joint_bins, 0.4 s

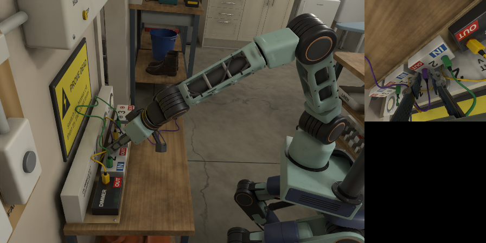R joints -48 31 -20 96 -35 27 70, 637 250 73, 63 -10 -77, 15 99 0, 27. Torso joints 148. Base. Camera 299 853 645, 18 -80 -57, -95 -29 10

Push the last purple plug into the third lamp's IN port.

119 111 132 142 126 141 120 50 128 128 128 128
